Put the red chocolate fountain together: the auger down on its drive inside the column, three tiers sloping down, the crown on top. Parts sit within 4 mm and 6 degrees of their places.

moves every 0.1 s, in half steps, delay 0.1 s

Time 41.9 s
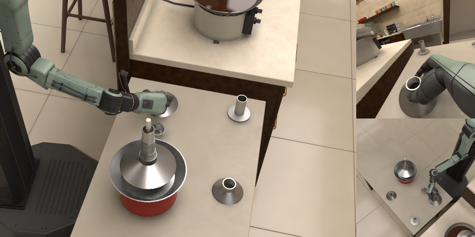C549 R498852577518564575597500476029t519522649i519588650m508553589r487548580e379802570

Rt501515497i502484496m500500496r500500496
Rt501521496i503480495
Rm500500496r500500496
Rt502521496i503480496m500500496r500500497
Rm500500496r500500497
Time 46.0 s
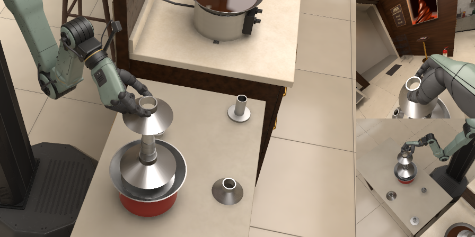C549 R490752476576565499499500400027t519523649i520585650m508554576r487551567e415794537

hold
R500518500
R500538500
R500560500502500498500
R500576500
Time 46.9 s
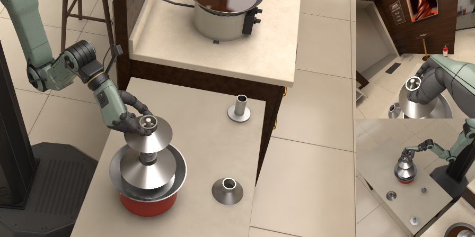C549 R490774476577564500499501400027t519523649i520585650m508554576r487551567e401801552

R500576500
R498566500
R498548500
R500532502
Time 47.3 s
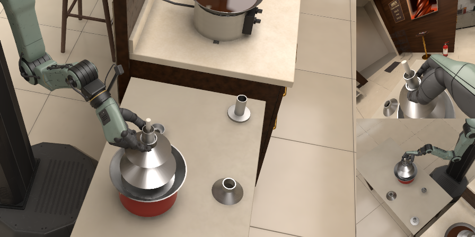C549 R490793476577564500499501400027t519523649i520585650m508554576r487551567e391802562

R500518500
R500510500
hold
hold
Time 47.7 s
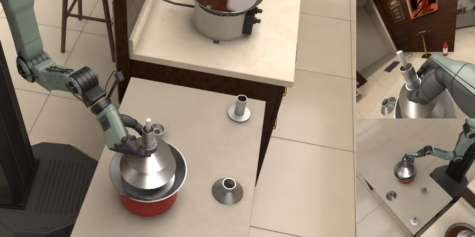C549 R490797476577564500499501400027t519523649i520585650m508554576r487551567e390803563

R500502500t501516497i502485497
Rt501506499i501495499
R500504500t500499500i500501500
hold
R500502500t500499500
Ri500501500
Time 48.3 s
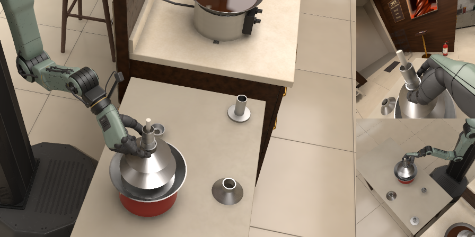C549 R490797476577564500499501400030t520522649i520587650m508554576r487551567e390803563

Rt500497500i500503500
R496498501
R480490501t500495500i500506500m500499504r500499503
R461480507500502500500t500493500i500508500m500499508r500497507
R445472526500508500500t500491500i500510500m500498509r500497508
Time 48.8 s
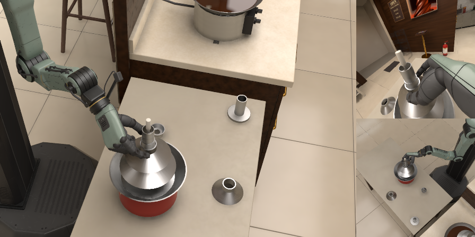C549 R487796476577564500499501400037t519517649i520593650m508553578r487551569e389803564

R446472546500512500500i500508500m499500507r500499507
R468478559500516500500i500505500m499500505r500500505
R491486568500518500500t500499500
R507492566500520502500m500500502r500500502
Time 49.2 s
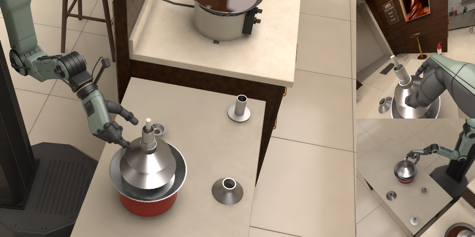C549 R477791485577564493490501400048t520510649i520602650m508552587r487548577e382802571

R524498557500518502500
R537504550500516500500
R545506546500514500500m500500501
R562512540500514500500
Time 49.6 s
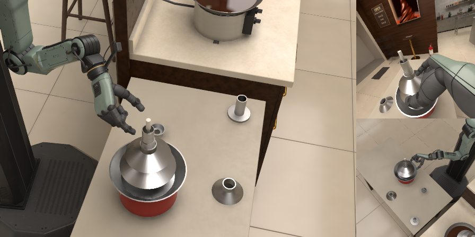C549 R482790498574564481474500403049t519509649i520602650m508552589r487548579e379802569

R585520533500516500500
R600528521502518500500
R604534506502516500500
R600538493500514500500
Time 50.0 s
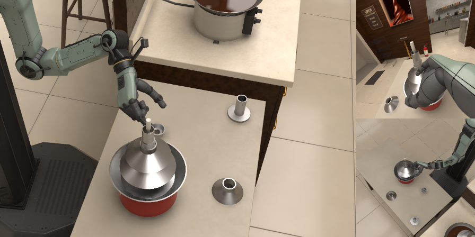C549 R498794504571564472463500407049t519509649i520602650m508552590r487548579e392803565

R593538483500514500500
R590540476500514500500
R589546470500512502500
R584548466502512502500
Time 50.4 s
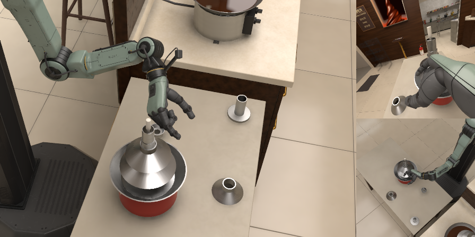C549 R522804500567564463452500413049t519509649i520602650m508552590r487548579e418798562

R578546465502510500500
R570544466500508500500
R562542467500508500500
R558542468502508500500
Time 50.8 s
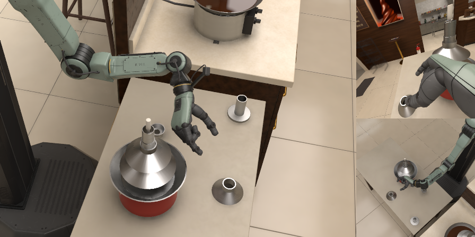C549 R537813493564564458445500416049t519509649i520602650m508552590r487548579e431792559

R549536473502506500500
R539530479500504500500
R522520485
R509508493502502500500
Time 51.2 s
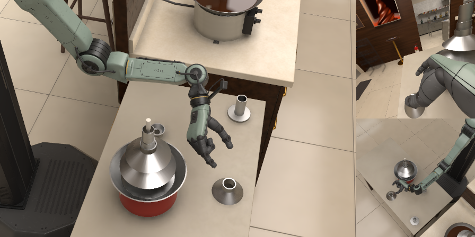C549 R549821488562564455441500419049t519509649i520602650m508552590r487548579e445784556

hold
R500500498500500500500
hold
hold
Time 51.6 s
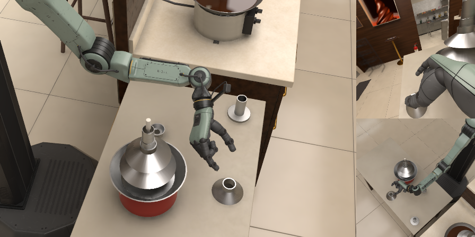C549 R550822487562564454440500420049t519509649i520602650m508552590r487548579e447783555

hold
R500508500e500508500
R500522500e500524500
R500538500e498538500
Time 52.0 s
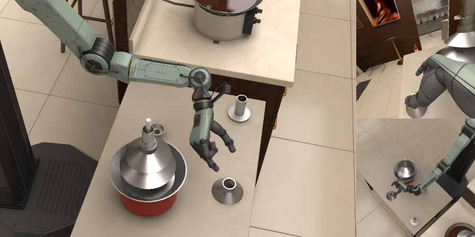C549 R550824486562564454440500420049t519509649i520602650m508552590r487548579e447783555

R500548500e500542500
R500552500e500542500
R500548500e500542500
R500542500e500542500
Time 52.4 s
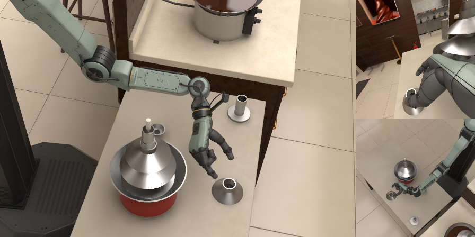C549 R550835486562564454440500420049t519509649i520602650m508552590r487548579e447792555

R500538500e500542500
R500530500e498542500
R500516500e498530500
hold
